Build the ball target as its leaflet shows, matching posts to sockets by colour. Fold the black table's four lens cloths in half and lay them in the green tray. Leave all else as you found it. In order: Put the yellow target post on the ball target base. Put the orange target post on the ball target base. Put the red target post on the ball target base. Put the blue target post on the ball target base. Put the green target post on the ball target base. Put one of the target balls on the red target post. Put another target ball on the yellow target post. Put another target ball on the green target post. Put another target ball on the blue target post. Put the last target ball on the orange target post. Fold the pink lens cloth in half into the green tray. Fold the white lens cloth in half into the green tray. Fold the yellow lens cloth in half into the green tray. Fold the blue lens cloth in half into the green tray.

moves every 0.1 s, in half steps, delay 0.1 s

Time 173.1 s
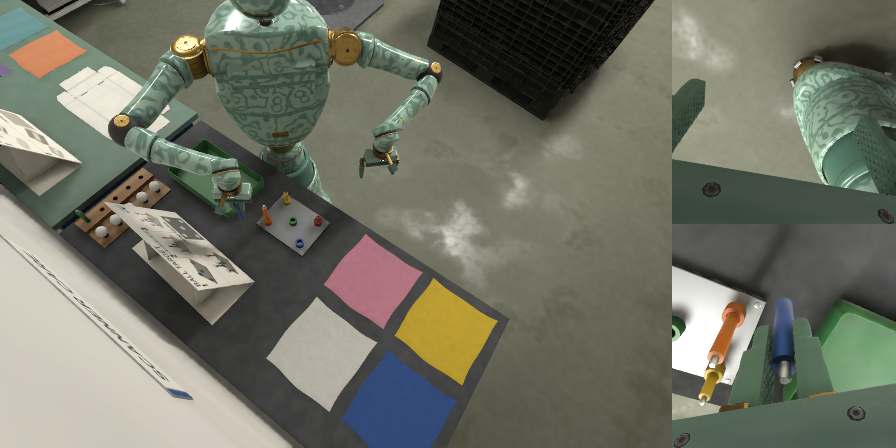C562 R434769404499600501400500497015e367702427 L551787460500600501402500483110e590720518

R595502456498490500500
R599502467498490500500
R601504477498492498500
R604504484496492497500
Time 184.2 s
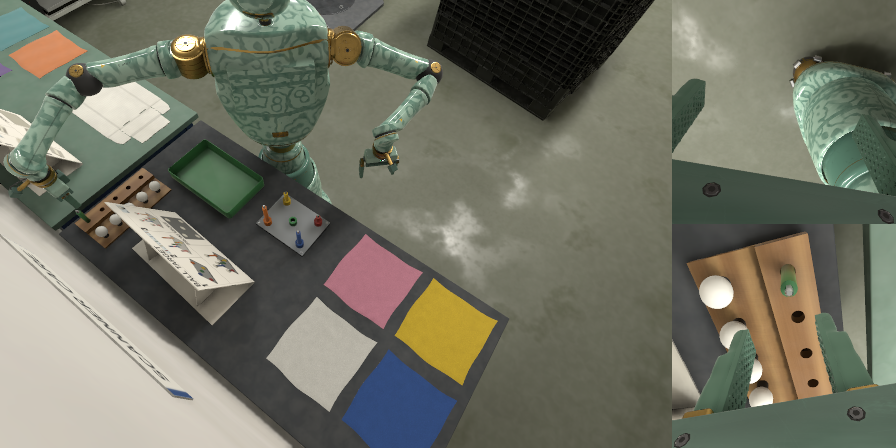C562 R291772410501600500419501558046e323701473 L551787460500600501402500483110e590719519

R498524498
hold
hold
hold
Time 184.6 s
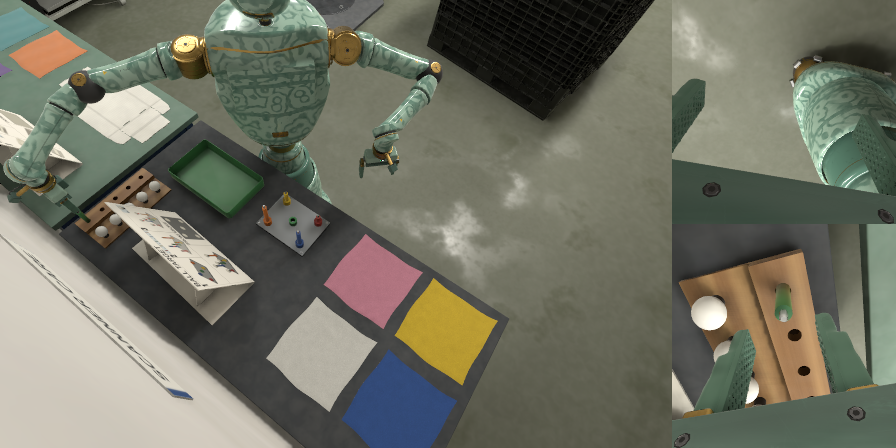C562 R289777409500600500419500558046e324702469 L551787460500600501402500483110e590719519

hold
hold
R502500500
hold
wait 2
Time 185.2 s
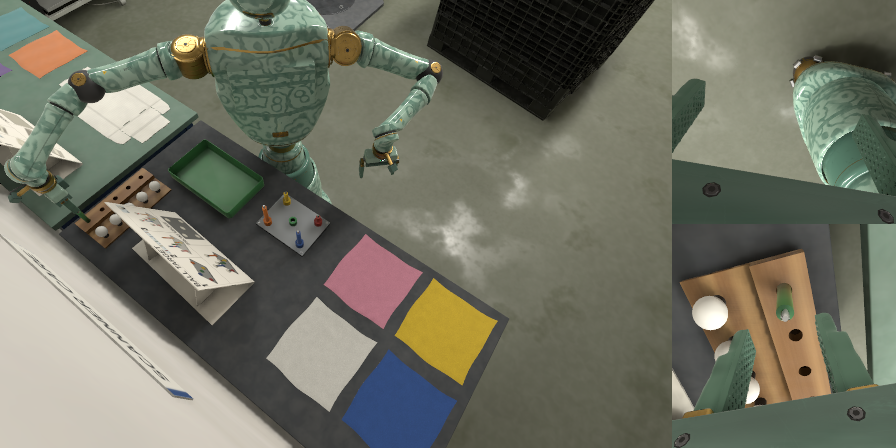C562 R289777409500600500419500558046e324702469 L551787460500600501402500483110e590719519

R500512502
R500528502
R500542502
R500550500
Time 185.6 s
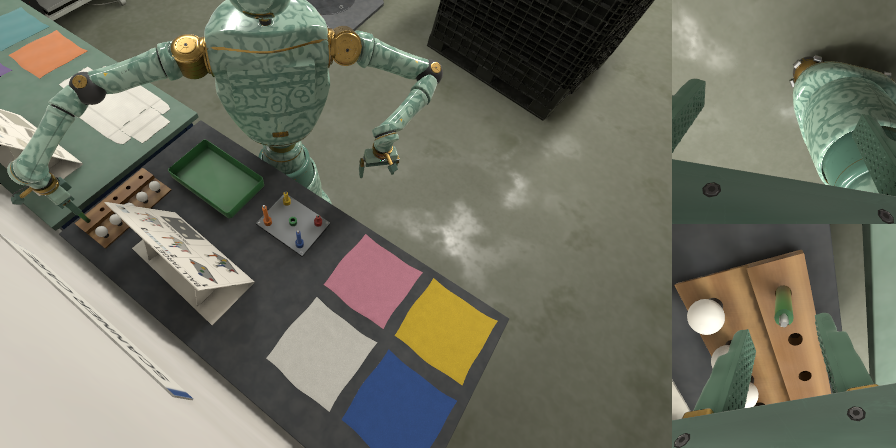C562 R289782409500600500419500558046e325704468 L551787460500600501402500483110e590719519

R500550502
R500544502
R500534502498500500500e507514483
R500524500e507508485
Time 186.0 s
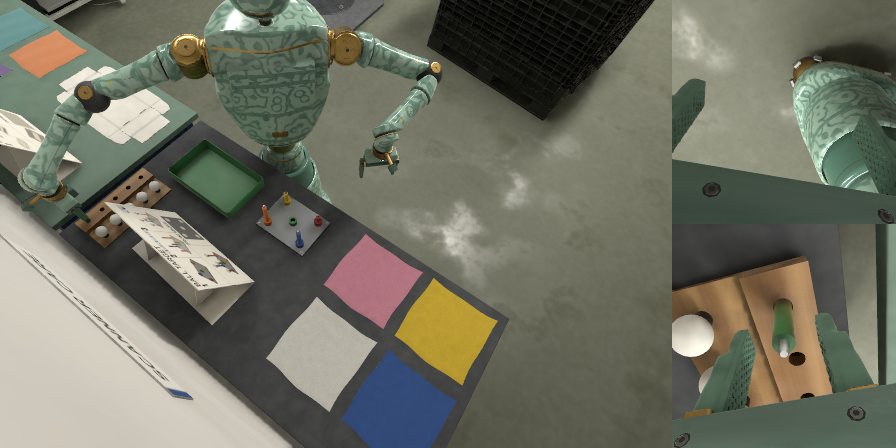C562 R289792409500600500419500558046e327708464 L551787460500600501402500483110e590720519

R500510500
R500502502500500500500
hold
R500500500500500500460
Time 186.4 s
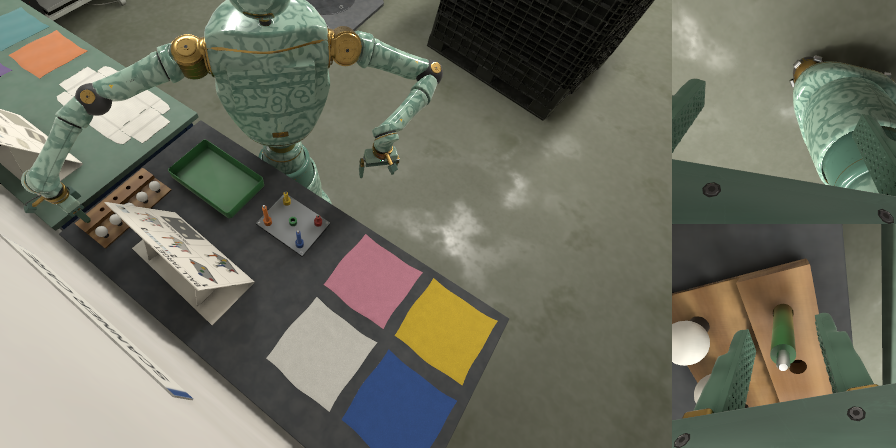C562 R289793409500600500419500558046e328709463 L551787460500600501402500483110e590720519

R500500500500500500460
R500500500500500500475
hold
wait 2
R500474500
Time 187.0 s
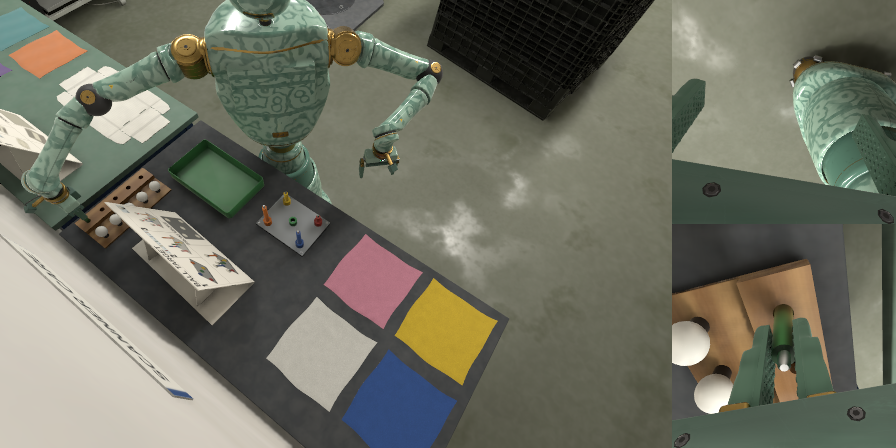C562 R289793409500600500419501558015e328709463 L551787460500600501402500483110e590720519

R502446500
R506420503
R513412506
R534428516502496500500
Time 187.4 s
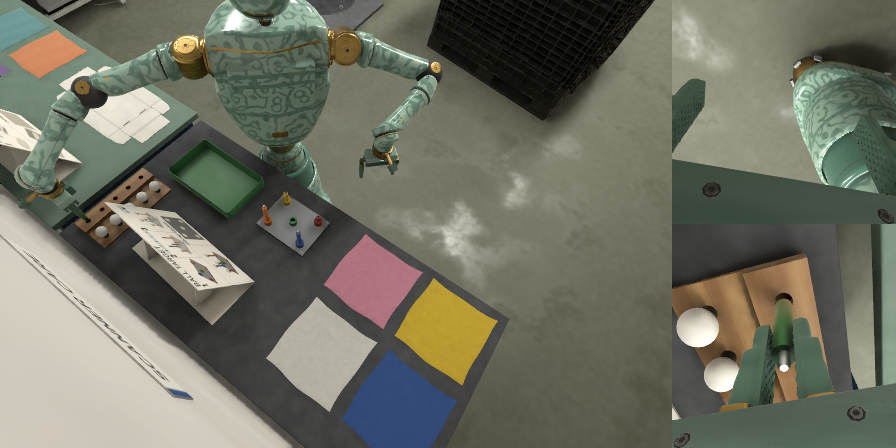C562 R290781409500600499419500558015e324702471 L551787460500600501402500483110e590720519

R557452524502494498500
R579474534502492498500
R592486543500490498500
R600492544500490498500
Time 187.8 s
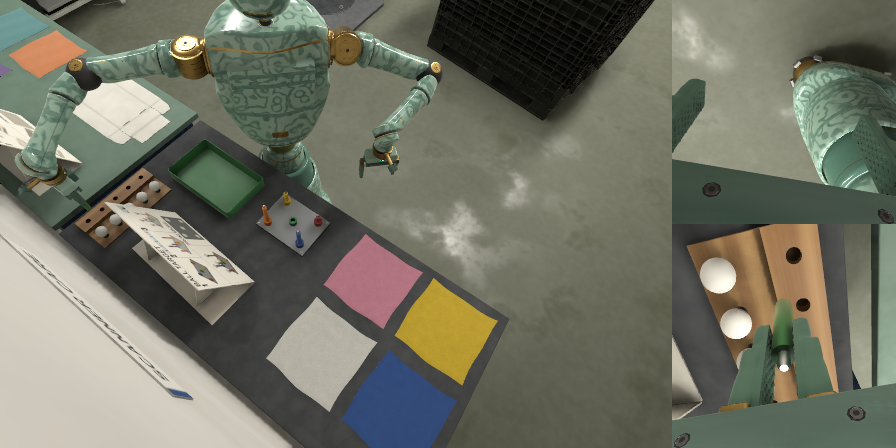C562 R303772415499600500416499555015e319699485 L551787460500600501402500483110e590720519

R600494544503490496500
R600494544503490496500e492500543
R600494546502490498500e495504540
R601494546500490498500
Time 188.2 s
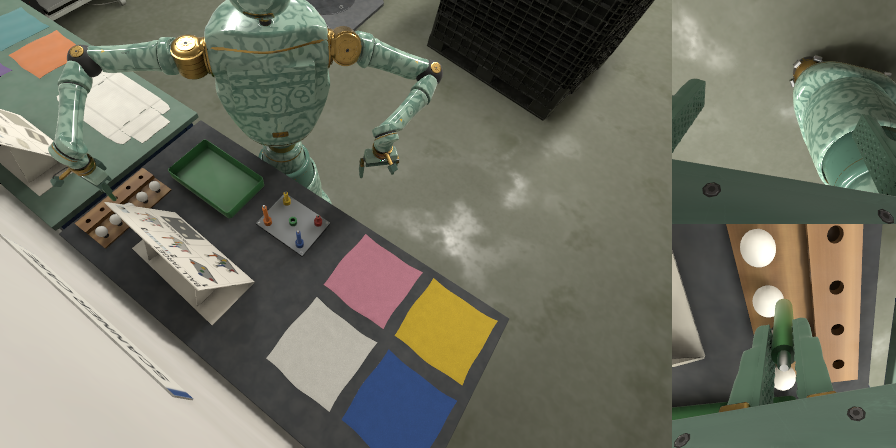C562 R323770424499600500413499549015e318699495 L551788460500600501402500483110e590720518

R600492544501490496500
R600492544503490496500
R600494544502490498500
R600494542502490498500
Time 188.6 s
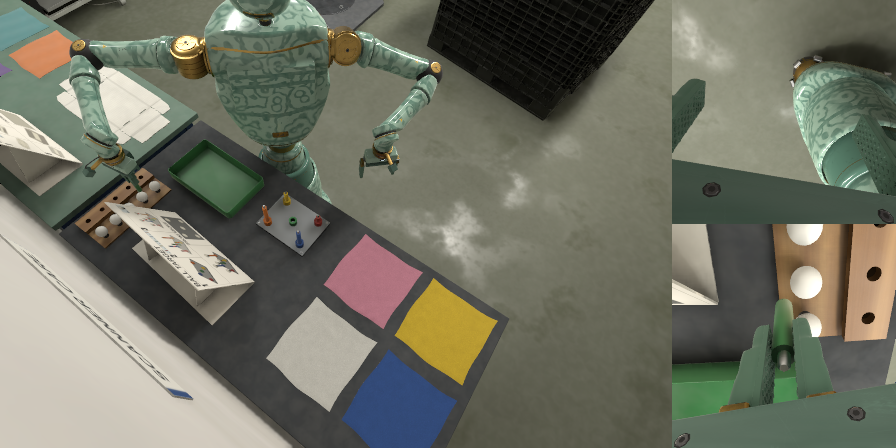C562 R341769432499600499410500543015e318698498 L551787460500600501402500483110e590720519

R599492538502490498500
R600490522502488498500
R603490506502484498500
R603488490500484498500
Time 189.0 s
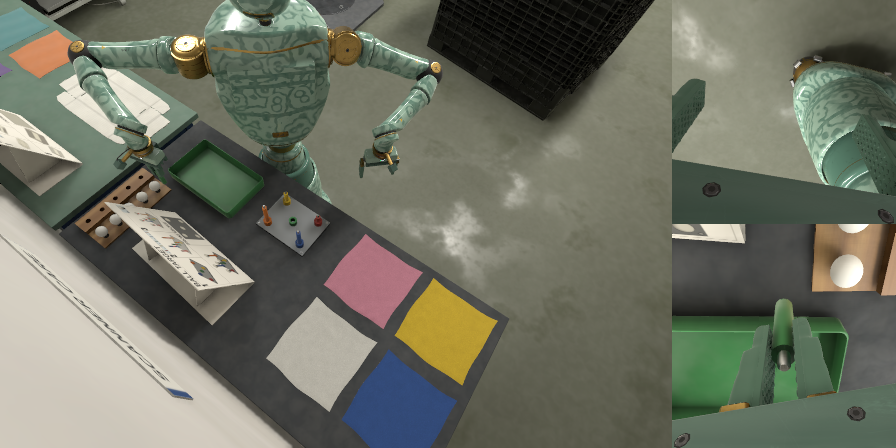C562 R361767438499600500407499536015e318697494 L551787460500600501402500483110e590720518

R603486482500484498500
R603484478500482498500
R602486475500482500500e543504386
R602486475500482500500
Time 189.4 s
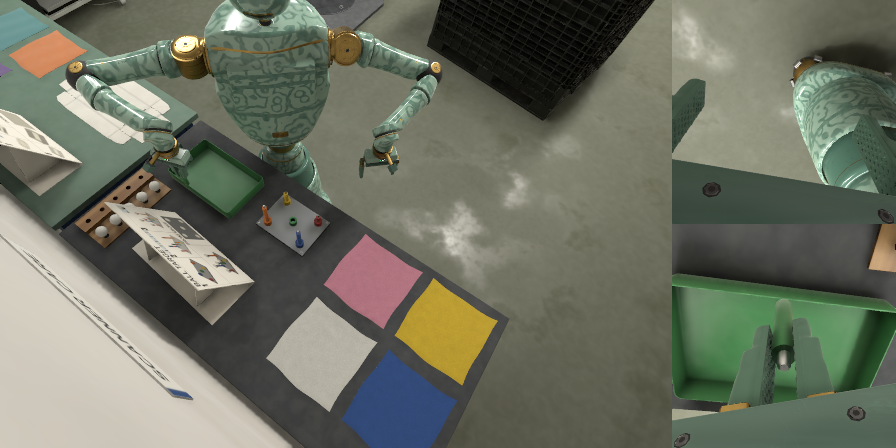C562 R383765435500600500403500524015e322700473 L551787460500600501402500483110e590720518

R600484475500484500500
R601486477500484498500
R601486477500484498500
R603488480500484498500
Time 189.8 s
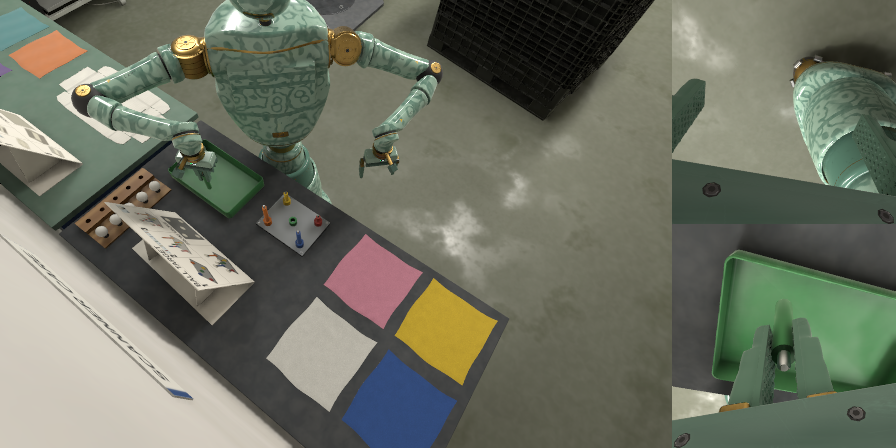C562 R407761429499600500401499511015e340699445 L551787460500600501402500483110e590720518

R603490482500486498500
R604492484498486498500
R604494486498486498500
R604494486498486498500
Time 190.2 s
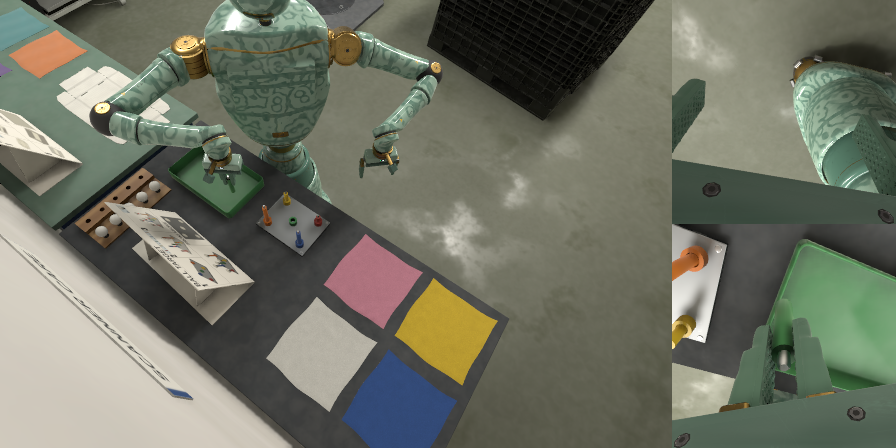C562 R426760426499600500400499502015e355698433 L551787460500600501402500483110e590720518

R604494486500486498500
R604494484500486498500
R605496482498486498500
R602504473498488498500
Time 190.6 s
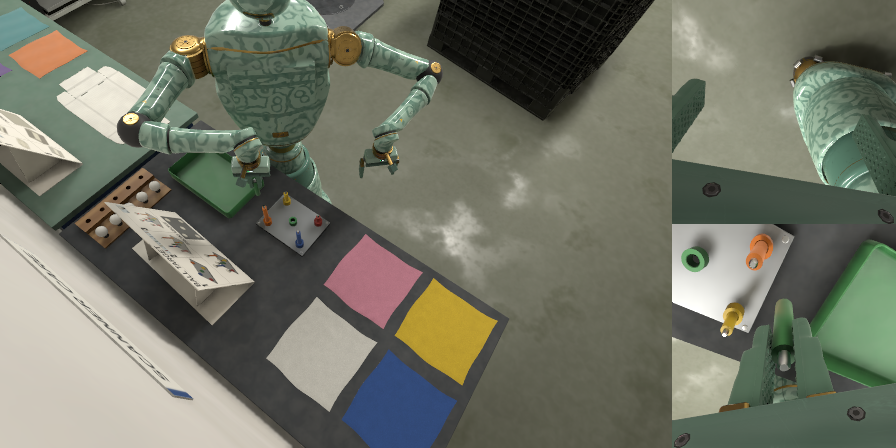C562 R451758422499600501400499490015e382697423 L551787460500600501402500483110e590720518

R595512466498490498500
R584528464498492498500
R567542467498494498500
R540560479e542554505
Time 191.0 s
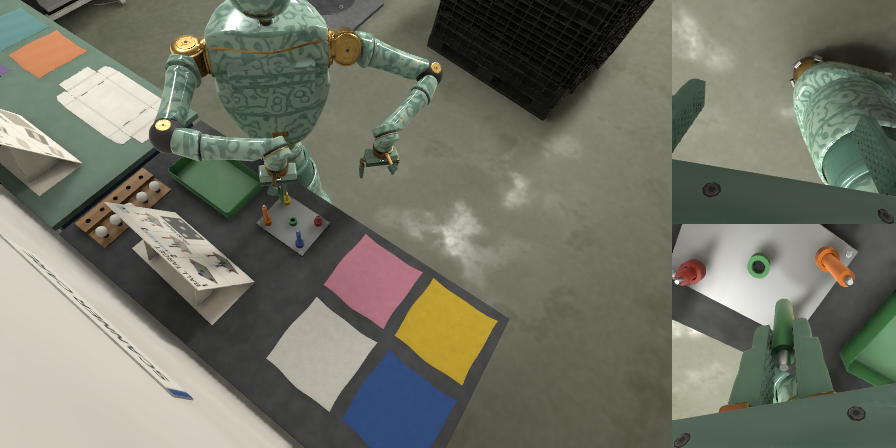C562 R470762416499600500401499483015e400702422 L551787460500600501402500483110e590720518

R518568489
R503564496
R498548500
R498526500
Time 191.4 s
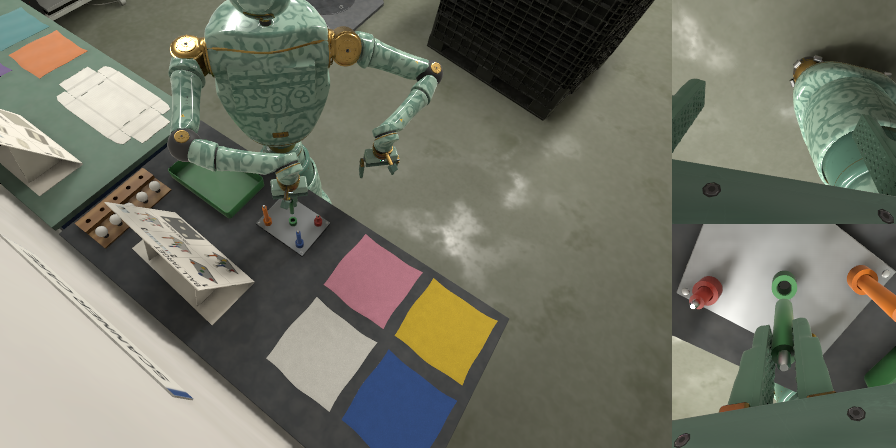C562 R474774414500600500402500483015e403710423 L551787460500600501402500483110e590720518

R498510500
hold
hold
hold
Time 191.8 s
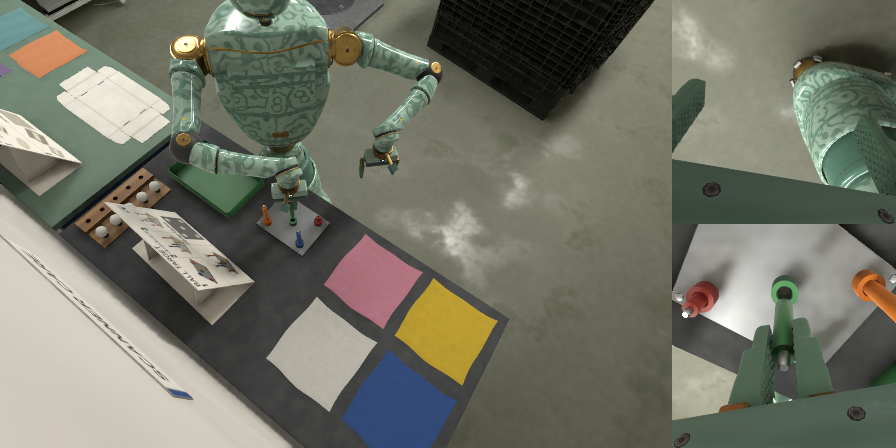C562 R474777414500600500401500483015e403712423 L551787460500600501402500483110e590720519

hold
R498510500
R498520500500498500500
R498526502
R500526502
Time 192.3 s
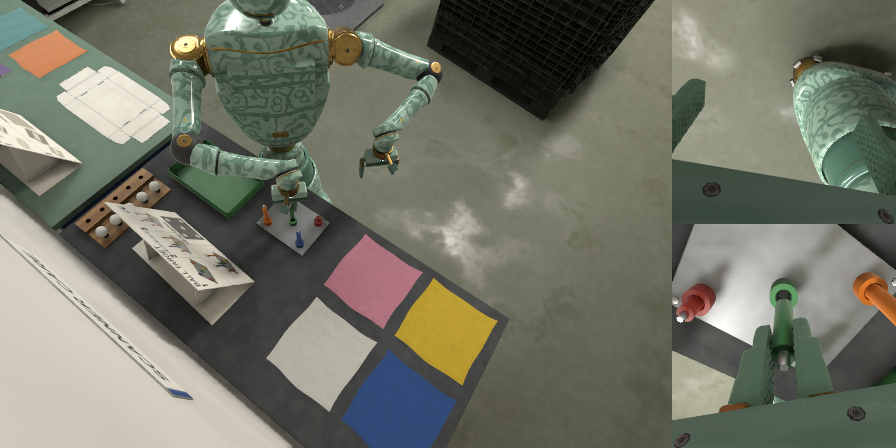C562 R474780414500600500402500482015e403714424 L551787460500600501402500483110e590720519

R500522500
R500516500
R500508500
hold
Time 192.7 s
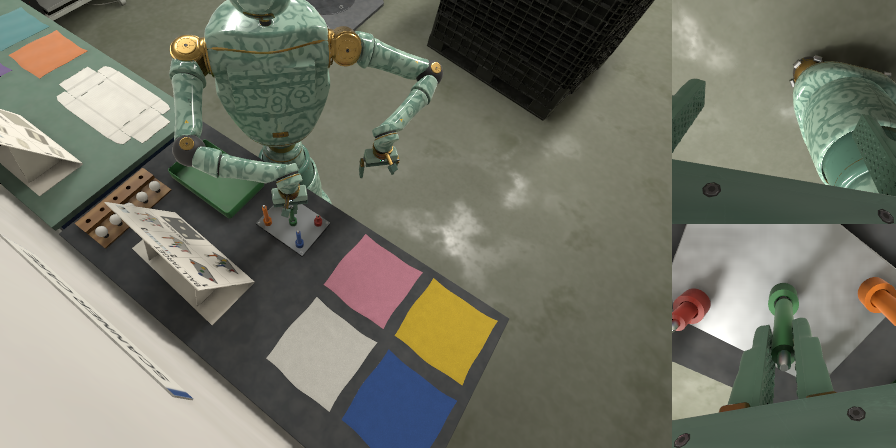C562 R474785413500600500402500482015e404717425 L551787460500600501402500483110e590720519

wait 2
R500500502
R500502502
R500504502
R500506502
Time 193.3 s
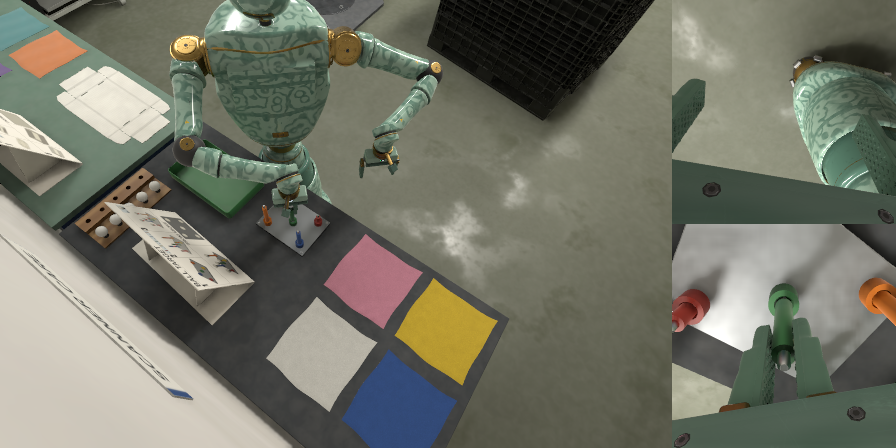C562 R474785414500600500402500482015e404717425 L551787460500600501402500483110e590720519

R500506502
R500506502
R500506500
R500508500
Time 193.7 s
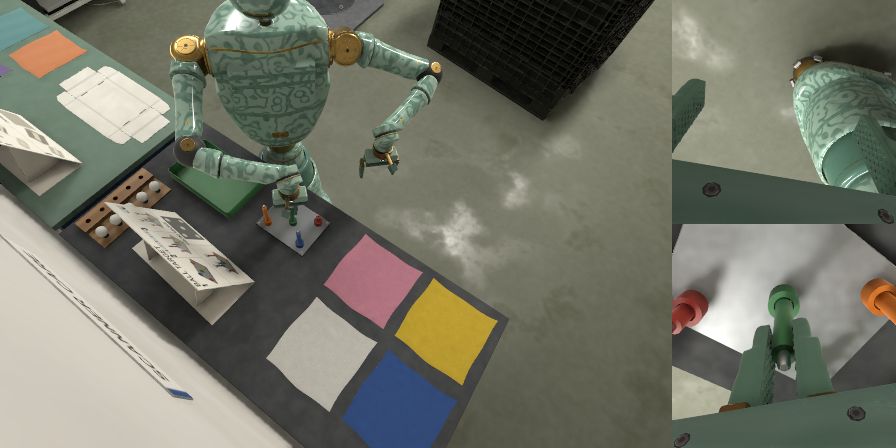C562 R474787414500600500402500482015e404718425 L551787460500600501402500483110e590720519

R500510500
R500510502
R500508502
R498508500
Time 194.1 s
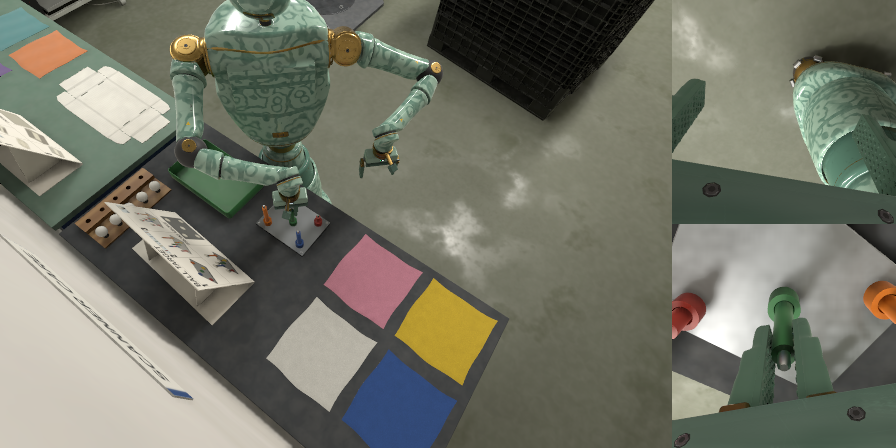C562 R474789414500600500402500482015e404719425 L551787460500600501402500483110e590720519

R498510500
R500510502
R500510502
R500510500
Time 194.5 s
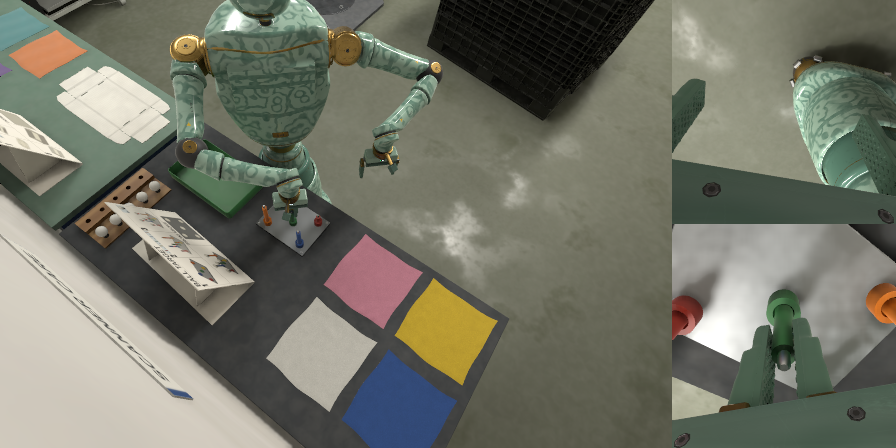C562 R474791414500600500402500482015e404721426 L551787460500600501402500483110e590720519

R500506500
R500506500
hold
hold
R500508500
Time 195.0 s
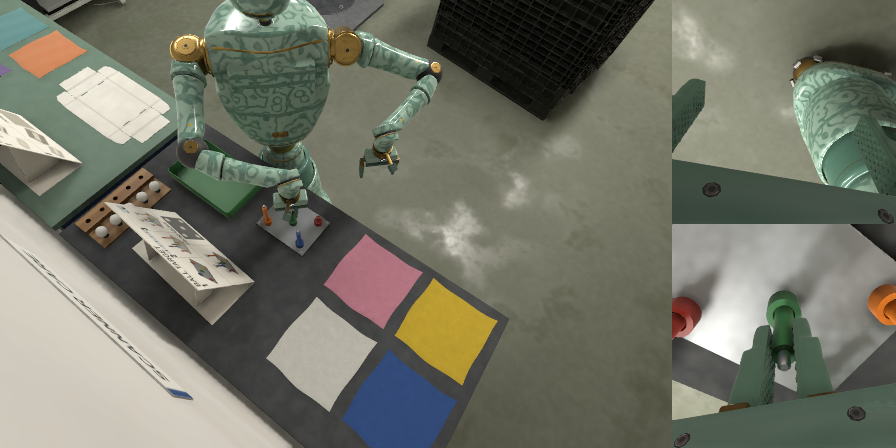C562 R474792414500600500402500482015e405721426 L551787460500600501402500483110e590720519

R498512500
R498514500
R498516500
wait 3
R500518500
hold
hold
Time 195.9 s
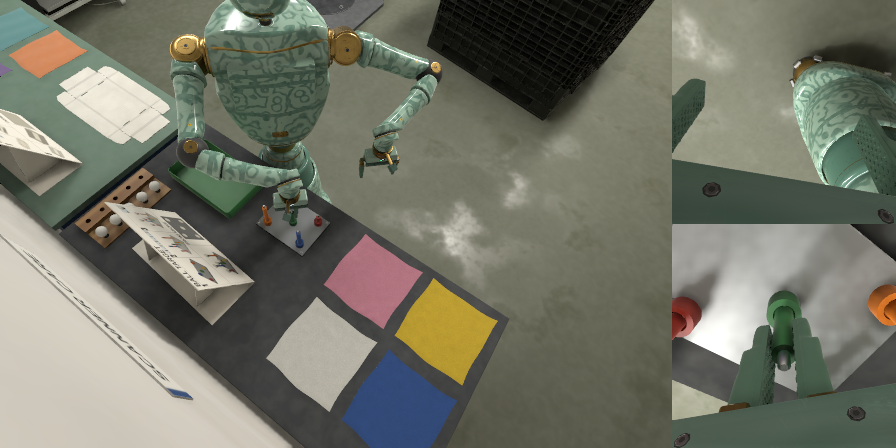C562 R474792414500600500402500482015e405721426 L551787460500600501402500483110e590720518

R498510500
R498502500500502500531
hold
R500498500
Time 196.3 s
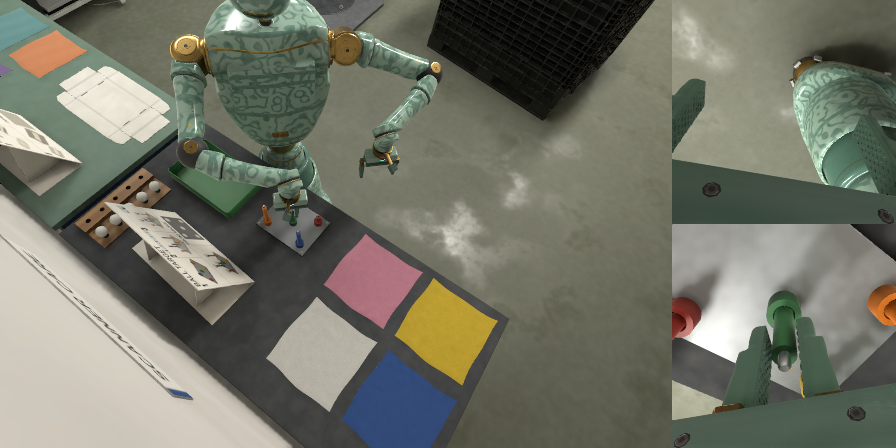C562 R474792414499600500402499483046e405721426 L551788460500600501402500483110e590720519

hold
hold
hold
hold
hold
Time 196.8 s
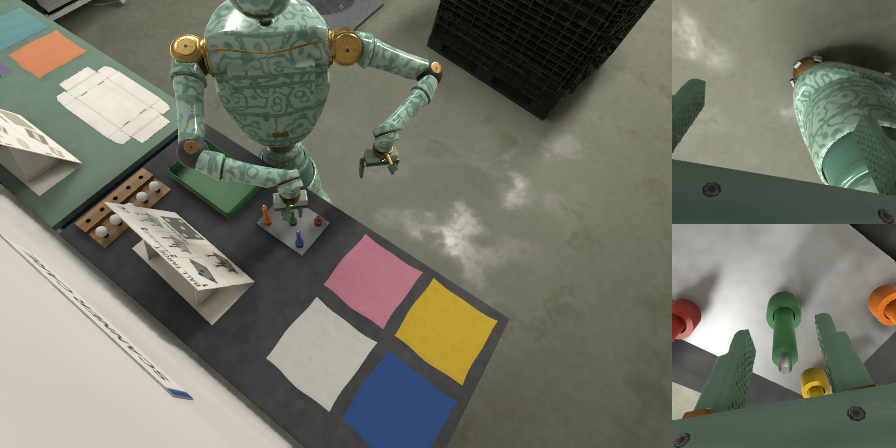C562 R474792414500600500402500483046e405721426 L551787460500600501402500483110e590720519

R500474502
R500446502
R496424501500498500500
R487418502500498500503
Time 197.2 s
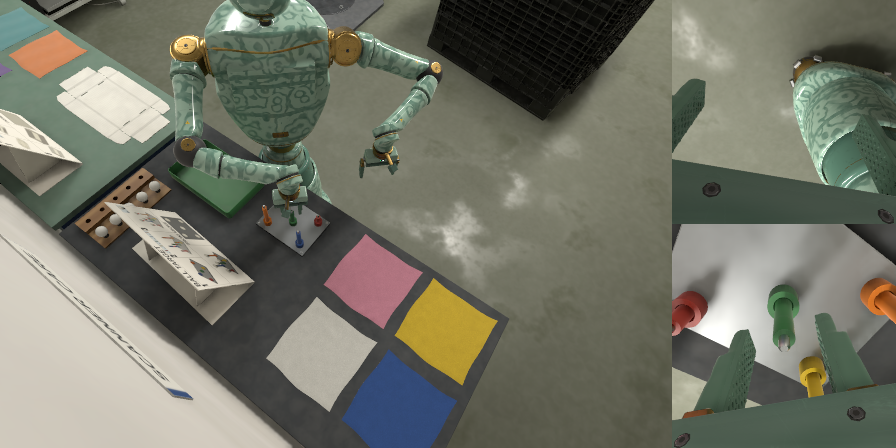C562 R474783414500600500402500482046e403715424 L551787460500600501402500483110e590720519

R469428505500502500500
R448448509502506500500
R423474513502510500500
R406490516502512500503
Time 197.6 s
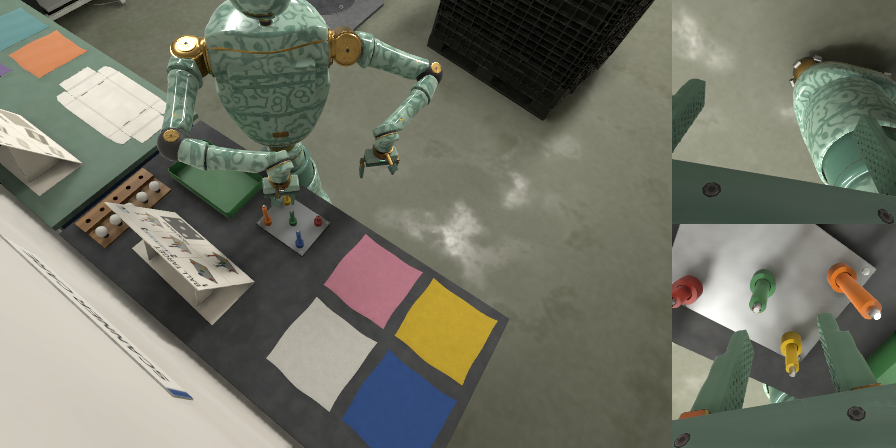C562 R466771415500600499401500484049e396708422 L551787460500600501402500483110e590720519

R397498518502512500500
R395500518502512500500
R396500516502512500500
R396500516502512502504e400500535
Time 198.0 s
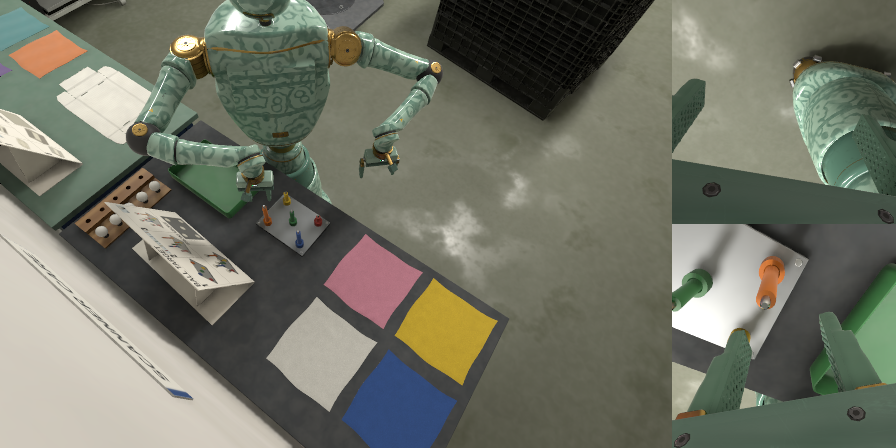C562 R442771419501600500400501494052e371705426 L551787460500600501402500483110e590720519

R395500518502512502500
R395502518502512500500
R395502518502512500500
R397500520502514502500
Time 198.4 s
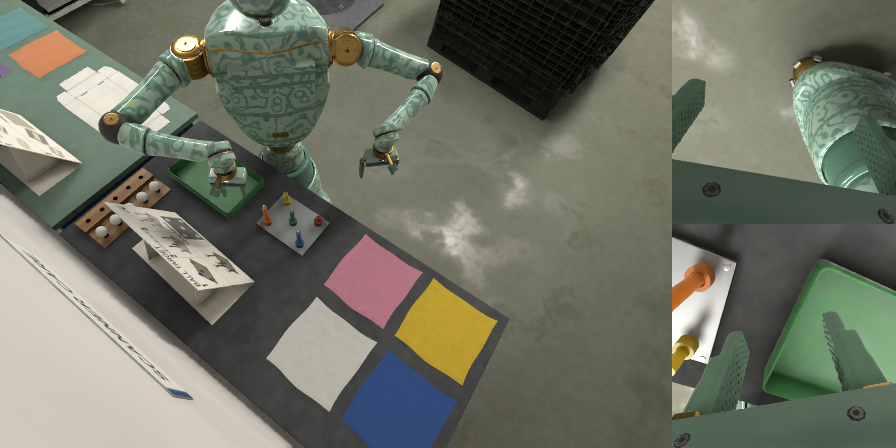C562 R423771421501600500400501501056e355705434 L551787460500600501402500483110e590720519

R398500525502514502500
R398500527500516500503
R397502529500518500500
R399502533502518502500
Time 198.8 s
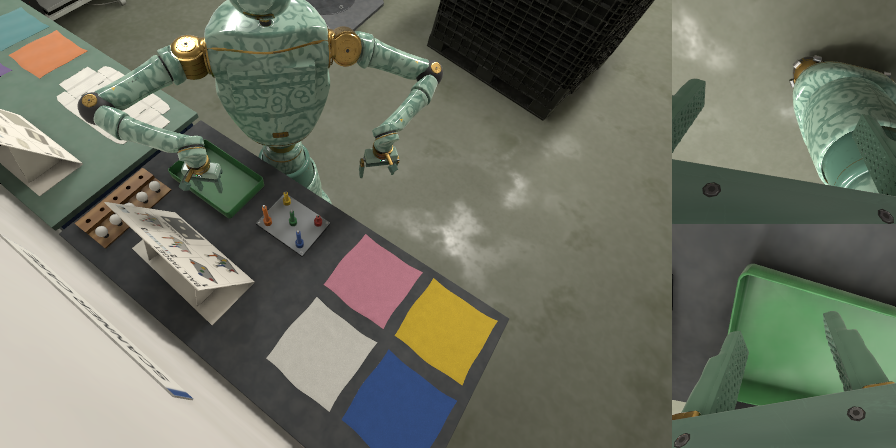C562 R399771427501600500401501514059e333703454 L551787460500600501402500483110e590720519

R401500533502518502500
R403500534500518500500
R401500533500518500500
R401500533502518502500
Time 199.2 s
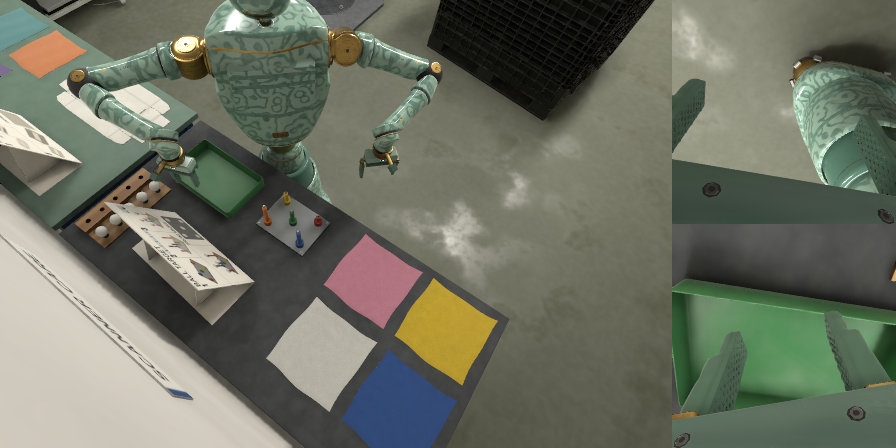C562 R381771433501600500403501525059e324701471 L551787460500600501402500483110e590720519

R401500533502520502500
R403500532500522500500
R403500532500526500500
R403500532500530502500e498486589
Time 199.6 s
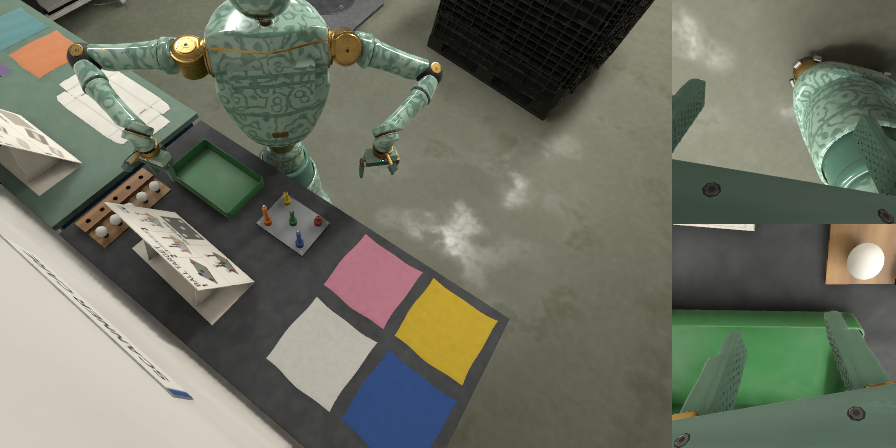C562 R358771441501600500409501542059e318696498 L551787460500600501402500483110e590720519

R409508531502530502500e504496572
R422520525502528500500
R451542516500518500500
R474558508
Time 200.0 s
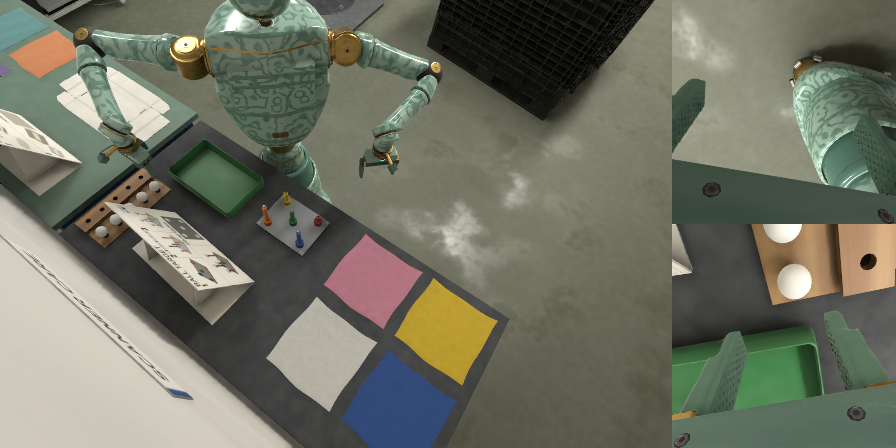C562 R342776446501600500419501558059e318695509 L551787460500600501402500483110e590720518

R491556505
R498544502
R500524502
hold
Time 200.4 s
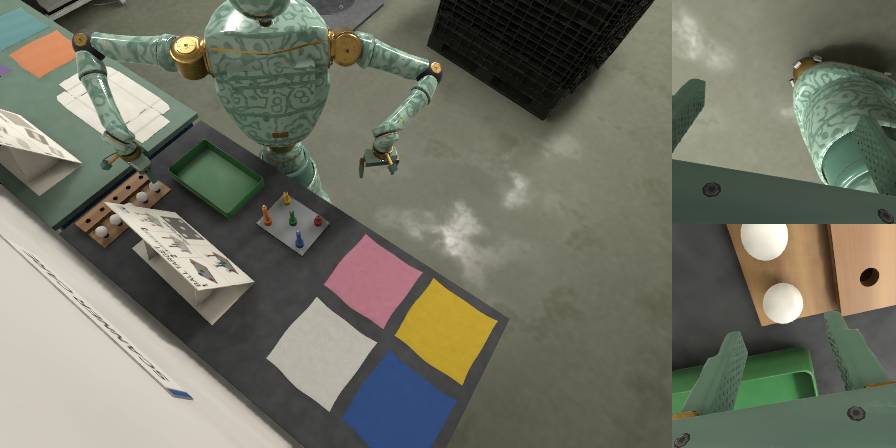C562 R341785446501600500419501558059e318696506 L551787460500600501402500483110e590720518

hold
hold
R500514498
R500532498
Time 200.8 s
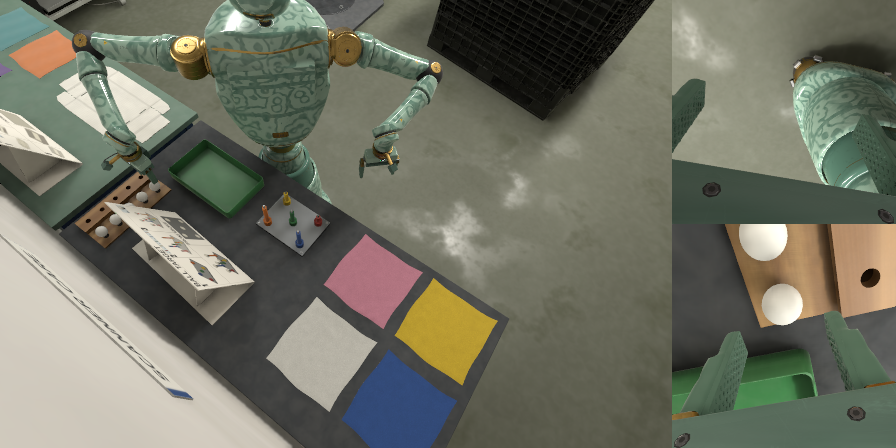C562 R341786446501600500419501558059e318696505 L551787460500600501402500483110e590720518

R500550498502500502500
R500556498
R498556500
R498550500
